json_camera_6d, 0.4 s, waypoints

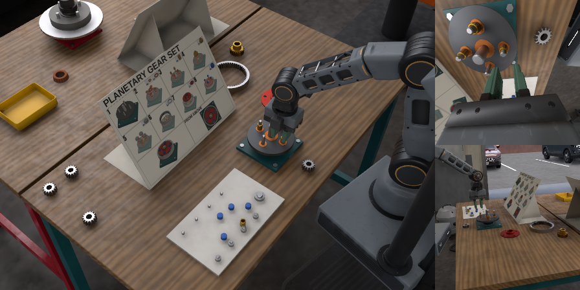R 182 -34 1445, 0 65 76, 82 43 -37, 24. Base. Camera 1189, 0 -65 -76
{"arm": {"position": [0.182, -0.034, 1.445], "rotation": [0.568, -0.630, 0.530, 0.823, 0.431, -0.369], "gripper": 0.024}, "base": [0.000, 0.000, 0.000]}

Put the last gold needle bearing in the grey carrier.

{"arm": {"position": [0.112, 0.089, 1.384], "rotation": [0.230, -0.739, 0.633, 0.973, 0.176, -0.148], "gripper": 0.024}, "base": [0.000, 0.000, 0.000]}
